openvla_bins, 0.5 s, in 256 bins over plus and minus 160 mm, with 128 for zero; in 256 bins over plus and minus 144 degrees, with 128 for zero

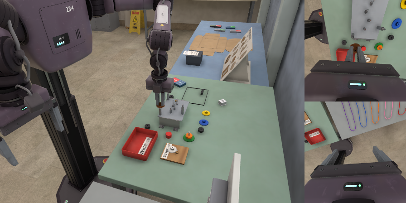R -264 92 502, 5 82 58, -53 51 -68, 110. L 37 4 978, 5 81 58, 94 16 -30, 12. Base. Camera 711, -5 -82 -58

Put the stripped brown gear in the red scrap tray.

128 128 128 128 128 128 255 77 198 94 128 128 128 0 128 128 128
